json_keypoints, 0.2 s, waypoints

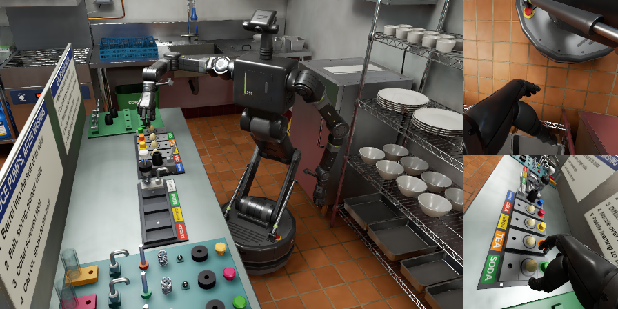R 418 -400 997, -1 0 -100, 93 36 -1, 65, tips 15 9 124, 23 90 125, 6 89 125, -10 40 66, -22 39 60. L -223 320 428, -73 0 -68, -68 0 73, 96, tips 15 12 123, 21 -106 124, 4 -106 125, -13 -107 122, -28 -104 102. Base. Camera 1556 710 1705, -75 -43 -50, -51 86 2
{"right": {"points": [418.9, -399.5, 1117.3, 378.7, -415.5, 997.6, 457.9, -384.5, 997.0], "thumb": [14.8, 9.1, 124.4], "index": [23.3, 89.5, 125.1], "middle": [6.2, 88.6, 125.1], "ring": [-9.9, 40.0, 65.7], "little": [-21.6, 38.9, 59.6]}, "left": {"points": [-135.2, 320.3, 510.4, -262.5, 320.6, 470.8, -183.3, 320.4, 386.1], "thumb": [15.0, 12.0, 123.1], "index": [21.1, -105.7, 124.2], "middle": [4.0, -106.2, 125.3], "ring": [-12.5, -106.9, 121.5], "little": [-28.1, -104.4, 102.2]}, "base": [0.0, 0.0, 0.000]}

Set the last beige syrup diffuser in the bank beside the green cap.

{"right": {"points": [419.0, -398.8, 1110.7, 386.7, -411.6, 990.9, 450.0, -386.9, 990.5], "thumb": [14.8, 14.1, 124.4], "index": [23.3, 76.5, 125.1], "middle": [6.2, 76.6, 125.1], "ring": [-10.0, 40.2, 65.3], "little": [-21.4, 38.9, 59.6]}, "left": {"points": [-135.2, 320.4, 510.4, -262.5, 320.7, 470.8, -183.3, 320.5, 386.1]}}
